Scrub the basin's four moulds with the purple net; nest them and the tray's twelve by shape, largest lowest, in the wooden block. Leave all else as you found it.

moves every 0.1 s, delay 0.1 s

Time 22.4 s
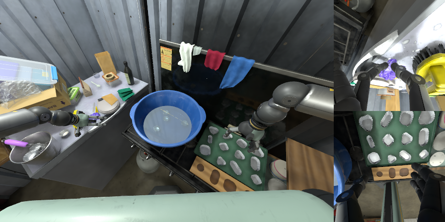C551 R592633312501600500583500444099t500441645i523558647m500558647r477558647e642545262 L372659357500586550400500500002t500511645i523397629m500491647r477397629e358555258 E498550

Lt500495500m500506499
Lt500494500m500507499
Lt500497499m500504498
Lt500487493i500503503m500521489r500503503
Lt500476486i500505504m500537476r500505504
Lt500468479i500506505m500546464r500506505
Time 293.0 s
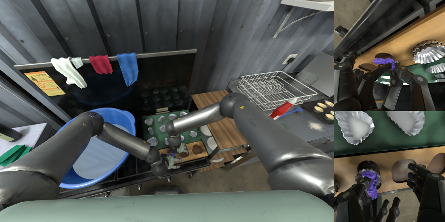C551 R522695319516599504597484521085t500447645i523550647m500550646r477550647e567577319 L508694308523586545412500547000t500517645i523422645m500500646r477422645e427593308 E498550

R508502500 L505499500
R489502497 L488499497
R477502494t500505501 L478500495
R481502494 L483500496
R495502497t500501500 L495499498
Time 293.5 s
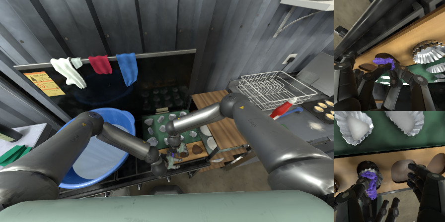C551 R517695318516599504597484521083t500450645i523550647m500550646r477550647e564577319 L504694307523587545412500547000t500517645i523422645m500500646r477422645e425592308 E498550

R514502501t500499500 L512499502
R527502504t500498500 L523500504
R522502503t500499500 L518500502e513506499
R509502500 L505499500e505500501
R490502497 L488499497e493494502
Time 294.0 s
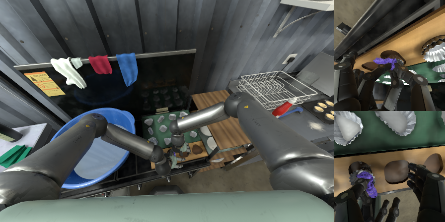C551 R523696319515599504597484520089t500444644i523550647m500550646r477550647e567577319 L509694308523587545412500547000t500517645i523422645m500500646r477422645e427593307 E498550

R477502494t500505501 L478499495e486490503
R480502495t500503501 L482499496
R495502497 L495500498
R514502501 L512500502
R527502504t500498500e515494501 L523499504
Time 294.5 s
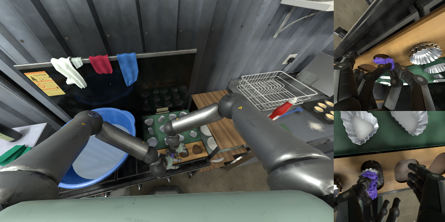C551 R518695318516599504597484521083t500450645i523550647m500550646r477550647e563578319 L504694307523586545412500547000t500517645i523422645m500500646r477422645e425591308 E498550

R523502503t500499500 L518499503
R509502500 L505500500
R490502497 L488500497
R477502494t500505501 L478499495
R481502494 L483499496
